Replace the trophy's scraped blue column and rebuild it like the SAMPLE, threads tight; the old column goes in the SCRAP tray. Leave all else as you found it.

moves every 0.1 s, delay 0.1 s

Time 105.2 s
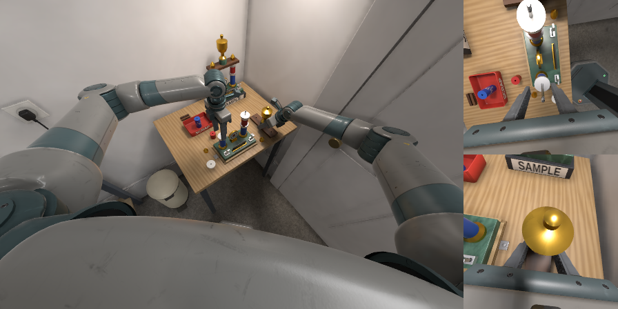C560 R546681406469585543581500558057e609594309 L482648364500600501558501418053e401582339

L450498506
L459503515
L478513525
L495525532
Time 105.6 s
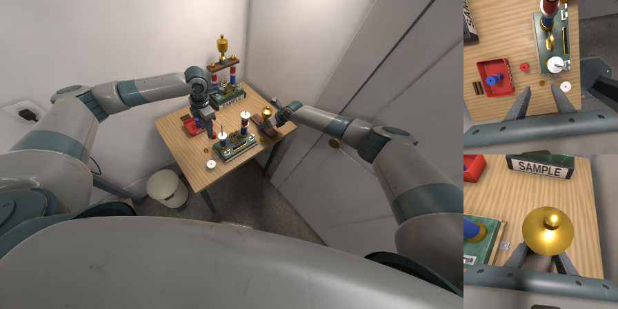C560 R546681406469585543581500558057e610594309 L469649367500600500558500418053e391580335

L508537538
L514544540
L513545534
L510541526e529516507
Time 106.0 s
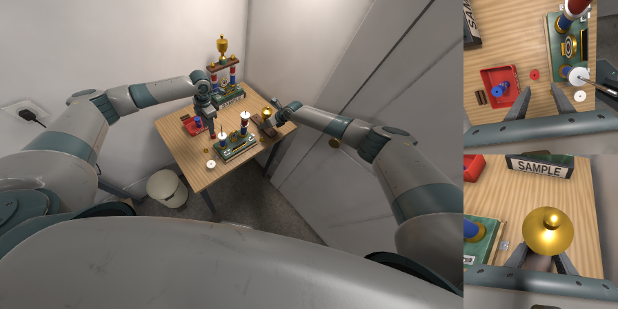C560 R546681406469585543581500558057e610594309 L471663381500600499558499418053e399586337

L506529515
L503516506
L501506501
hold
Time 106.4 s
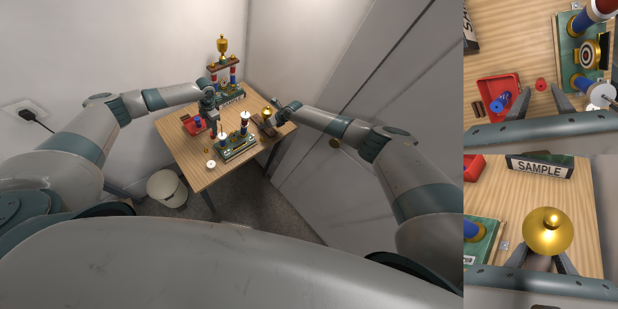C560 R546681406469585543581500558057e610594309 L472671385500600499558500418053e403589338

hold
hold
L501508499
L501517498
L501524498
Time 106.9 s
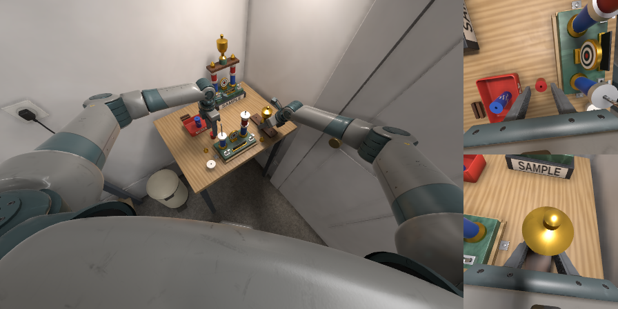C560 R546681406469585543581500558057e610594309 L472672386500600500558500418053e403589338

L501523498
L500516499
hold
hold
